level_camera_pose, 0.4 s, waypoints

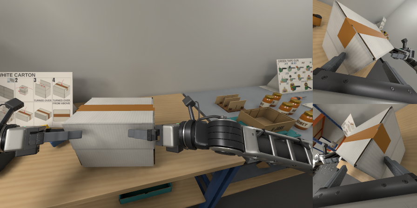R -30 251 262, -81 37 46, 59 49 64, 110. L -249 251 256, 79 36 50, 61 -49 -62, 110. Base. Camera 423, 0 50 86, 100 0 0
R493563316419537546559549564110 L438563314579536550561451438110 B500500500

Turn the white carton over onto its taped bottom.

R492554318418545535557563553110 L439554316581544538559437449110
